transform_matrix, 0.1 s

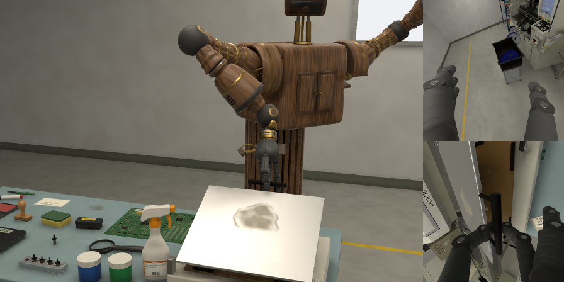R 464 -434 239, 47 -30 -83, -59 60 -54, 0, tips 0 -2 140, 23 90 139, 0 5 146, -23 90 139. L 457 631 722, 60 62 -50, 51 -78 -36, 126, tips 0 76 145, 23 -74 147, 0 -74 147, -23 -74 147. Camera 1597 -1209 734, -86 44 -25, 46 89 0
right matrix: -0.658 -0.589 0.468 0.464 -0.746 0.596 -0.297 -0.434 -0.104 -0.545 -0.832 0.239; gripper: 0.000; thumb: 0.000 -0.002 0.140; index: 0.023 0.090 0.139; middle: 0.000 0.005 0.146; ring: -0.023 0.090 0.139
left matrix: 0.612 0.510 0.605 0.457 0.037 -0.782 0.622 0.631 0.790 -0.358 -0.497 0.722; gripper: 0.126; thumb: 0.000 0.076 0.145; index: 0.023 -0.074 0.147; middle: 0.000 -0.074 0.147; ring: -0.023 -0.074 0.147

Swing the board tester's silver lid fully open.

right matrix: -0.676 -0.564 0.474 0.480 -0.732 0.589 -0.342 -0.450 -0.087 -0.578 -0.811 0.287; thumb: 0.000 0.018 0.127; index: 0.023 0.085 0.142; middle: 0.000 -0.033 0.116; ring: -0.023 0.085 0.142
left matrix: 0.611 0.510 0.606 0.456 0.038 -0.783 0.621 0.632 0.791 -0.357 -0.498 0.721
